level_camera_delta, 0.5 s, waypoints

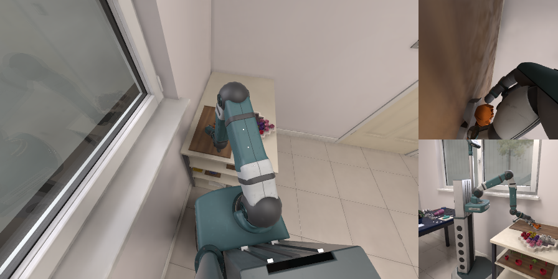R 37 771 621, 38 53 76, -89 0 45, 27, tips 15 17 124, 15 76 125, 7 43 74. Base. Camera 805, 0 83 56, 100 0 0

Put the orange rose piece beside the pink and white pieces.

R488453477486503507501t500499500i500500500m500500500 B500500500
